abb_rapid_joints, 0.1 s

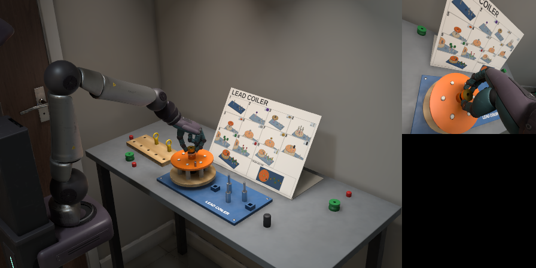R joints 31 6 29 112 -35 34 52, 510 -58 938, -1 1 -100, 87 -49 -1, 22, tips 15 29 124, 24 65 125, 6 66 125, -10 42 56, -22 42 51. Torso joints 543. Base. Camera -463 -1225 1733, 59 68 -44, 74 -68 -5
MoveAbsJ [30.5,6.2,29.5,111.8,-34.9,34.2,52.0], vmax, fine, tool0;
g_MoveTo 21.9;
Set_thumb [15.4,28.5,123.8];
Set_index [24.2,65.4,125.2];
Set_middle [5.9,65.5,124.8];
Set_ring [-10.3,42.5,56.1];
Set_little [-22.0,41.9,50.9];
Set_torso [543.1];
Set_base [0.0,0.0,0.0];

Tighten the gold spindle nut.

MoveAbsJ [17.6,11.6,24.7,105.6,-47.0,55.7,88.3], vmax, fine, tool0;
g_MoveTo 7.2;
Set_thumb [18.2,47.0,117.9];
Set_index [22.6,55.5,122.4];
Set_middle [6.3,56.8,121.6];
Set_ring [-10.7,42.8,55.8];
Set_little [-21.7,42.1,50.7];
Set_base [-0.1,0.0,0.0];
